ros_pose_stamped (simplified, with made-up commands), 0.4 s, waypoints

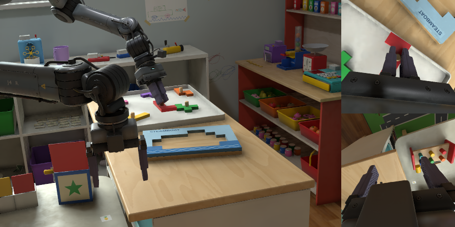R 590 -155 96, 1 5 -100, -83 -56 -3, 94. L 390 429 87, 52 -23 -82, -40 -92 0, 13. Base. Camera 1104 -900 522, -43 85 -31, 90 44 -5
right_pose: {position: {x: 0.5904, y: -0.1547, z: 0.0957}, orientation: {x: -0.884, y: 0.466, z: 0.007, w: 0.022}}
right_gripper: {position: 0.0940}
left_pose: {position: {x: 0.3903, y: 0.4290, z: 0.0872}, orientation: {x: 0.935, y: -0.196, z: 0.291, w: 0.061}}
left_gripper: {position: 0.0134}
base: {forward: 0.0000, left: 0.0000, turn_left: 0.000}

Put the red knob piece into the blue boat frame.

right_pose: {position: {x: 0.5903, y: -0.1553, z: 0.0955}, orientation: {x: -0.884, y: 0.466, z: 0.007, w: 0.022}}
left_pose: {position: {x: 0.4441, y: 0.3777, z: 0.0970}, orientation: {x: 0.955, y: 0.026, z: 0.296, w: -0.007}}
left_gripper: {position: 0.0000}
